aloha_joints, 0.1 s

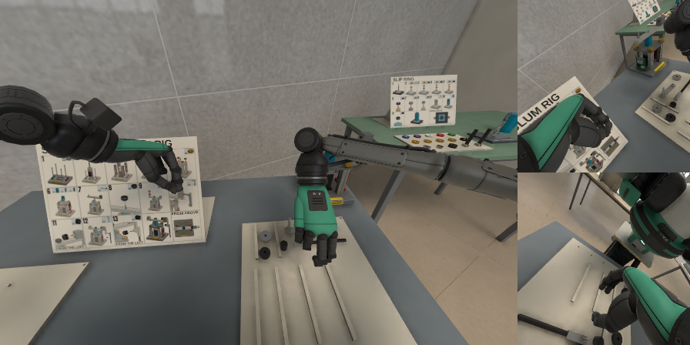R joints 106 27 -94 88 124 -108 -120, 434 -84 860, -1 -1 -100, -100 -8 1, 43, tips 15 18 124, 23 75 125, 7 76 125, -10 40 66, -22 39 59. L joints 88 85 -55 128 90 -67 39, 472 230 972, -4 -26 -97, -98 18 -1, 0, tips 15 -44 123, 23 -50 125, 6 -49 124, -10 -43 56, -22 -42 51. Torso joints 153. Base. Head 6 21. Camera 203 10 1209, 81 10 -57, 10 -99 -3
[1.538, 1.481, -0.965, 2.229, 1.578, -1.168, 0.684, 0.00, 0.015, -0.044, 0.123, 0.023, -0.050, 0.125, 0.006, -0.049, 0.124, -0.010, -0.043, 0.056, -0.022, -0.042, 0.051, 1.855, 0.479, -1.639, 1.539, 2.162, -1.888, -2.086, 0.44, 0.015, 0.018, 0.124, 0.023, 0.075, 0.125, 0.007, 0.076, 0.125, -0.010, 0.040, 0.066, -0.022, 0.039, 0.059, 0.153, 0.000, 0.000, 0.000, 0.107, 0.362]

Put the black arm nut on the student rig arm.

[1.537, 1.482, -0.965, 2.229, 1.579, -1.167, 0.684, 0.00, 0.017, -0.060, 0.116, 0.021, -0.041, 0.121, 0.005, -0.042, 0.120, -0.010, -0.043, 0.056, -0.021, -0.041, 0.051, 1.862, 0.455, -1.648, 1.525, 2.165, -1.887, -2.097, 0.44, 0.015, 0.018, 0.124, 0.023, 0.075, 0.125, 0.007, 0.076, 0.125, -0.010, 0.040, 0.066, -0.021, 0.039, 0.059, 0.153, 0.000, 0.000, 0.000, 0.107, 0.362]
